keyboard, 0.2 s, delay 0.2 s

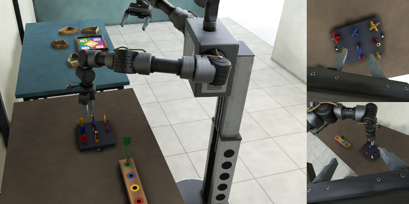R -90 543 1551, -32 61 -73, -91 1 41, 110. L -305 907 1326, -1 100 1, 23 -1 97, 53. Base. Camera 1077, 1 54 84, 100 -2 0

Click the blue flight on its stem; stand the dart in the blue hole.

L> a10 f2 s4 i1 q24
